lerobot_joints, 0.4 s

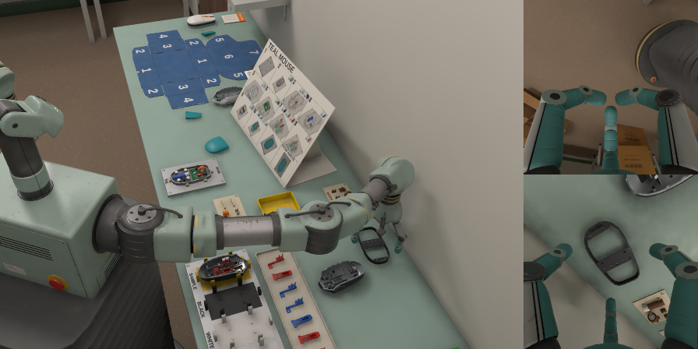R joints 81 72 -85 49 -122 103 64, 430 -688 48, 0 0 -100, 48 88 0, 116, tips 0 -66 147, 57 33 146, -57 33 146. L joints 114 74 -110 123 -117 108 -81, 373 372 132, 0 0 -100, -8 -100 0, 14, tips 0 15 132, 13 -8 132, -13 -7 133. Torso joints 303. Base. Camera -549 -645 1175, 69 20 -70, 30 -95 1
{"right_j1.pos": 81.3, "right_j2.pos": 71.6, "right_j3.pos": -85.2, "right_j4.pos": 49.2, "right_j5.pos": -122.1, "right_j6.pos": 103.3, "right_j7.pos": 64.2, "right_grip.pos": 81, "right_thumb_x.pos": 0.0, "right_thumb_y.pos": -65.8, "right_thumb_z.pos": 147.0, "right_index_x.pos": 57.2, "right_index_y.pos": 32.6, "right_index_z.pos": 146.3, "right_middle_x.pos": -57.0, "right_middle_y.pos": 33.1, "right_middle_z.pos": 146.3, "left_j1.pos": 114.2, "left_j2.pos": 74.0, "left_j3.pos": -110.2, "left_j4.pos": 123.1, "left_j5.pos": -117.3, "left_j6.pos": 107.9, "left_j7.pos": -81.1, "left_grip.pos": 10, "left_thumb_x.pos": 0.0, "left_thumb_y.pos": 15.4, "left_thumb_z.pos": 132.2, "left_index_x.pos": 13.4, "left_index_y.pos": -7.6, "left_index_z.pos": 132.1, "left_middle_x.pos": -12.9, "left_middle_y.pos": -7.3, "left_middle_z.pos": 132.6, "t1.pos": 302.8, "forward.pos": 0.0, "left.pos": 0.0, "turn_left.pos": 0.0}

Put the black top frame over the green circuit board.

{"right_j1.pos": 76.0, "right_j2.pos": 70.6, "right_j3.pos": -83.8, "right_j4.pos": 47.7, "right_j5.pos": -118.5, "right_j6.pos": 97.9, "right_j7.pos": 65.8, "right_grip.pos": 82, "right_thumb_x.pos": 0.0, "right_thumb_y.pos": -66.0, "right_thumb_z.pos": 147.0, "right_index_x.pos": 57.5, "right_index_y.pos": 32.7, "right_index_z.pos": 146.3, "right_middle_x.pos": -57.3, "right_middle_y.pos": 33.3, "right_middle_z.pos": 146.3, "left_j1.pos": 114.2, "left_j2.pos": 74.0, "left_j3.pos": -110.2, "left_j4.pos": 123.1, "left_j5.pos": -117.3, "left_j6.pos": 107.9, "left_j7.pos": -81.1, "left_grip.pos": 10, "left_thumb_x.pos": 0.0, "left_thumb_y.pos": 15.4, "left_thumb_z.pos": 132.2, "left_index_x.pos": 13.5, "left_index_y.pos": -7.5, "left_index_z.pos": 132.1, "left_middle_x.pos": -13.1, "left_middle_y.pos": -7.3, "left_middle_z.pos": 132.2, "t1.pos": 302.8, "forward.pos": 0.0, "left.pos": -0.1, "turn_left.pos": 0.0}
